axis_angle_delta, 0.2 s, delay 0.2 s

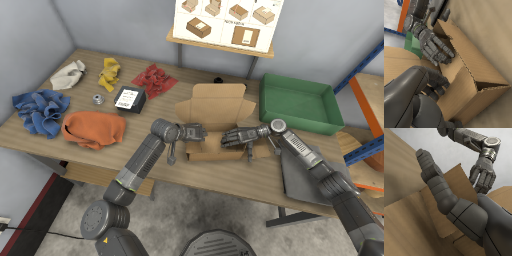R 579 -82 -11, 19 52 -83, -20 85 49, 23, tips 113 62 31, 22 106 124, 0 95 127, -13 87 121, -32 102 104. L 593 110 61, 44 -6 -90, 9 100 -2, 57, tips 14 -12 124, 22 -85 126, 3 -82 125, -13 -78 122, -27 -80 110. Base. Camera 211 214 734, 54 -14 -83, -16 -99 6

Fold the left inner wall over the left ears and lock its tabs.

right position: -0.1 0.2 -1.1; rotation: 0.50 0.69 -0.53 0.5; gripper: 2.0; thumb: 0.0 0.0 0.3; index: 0.1 0.1 -0.1; middle: 0.4 -0.7 -0.1; ring: 0.0 0.0 0.0; little: 0.0 0.1 -0.1
left position: 0.3 0.3 1.1; rotation: -0.99 0.12 0.00 15.1; gripper: 4.4; thumb: 0.3 -3.1 -0.6; index: -0.1 1.9 -0.2; middle: 0.1 1.0 -0.2; ring: 0.0 0.0 0.0; little: 0.0 0.0 0.0
base: 0.0 0.0 0.0
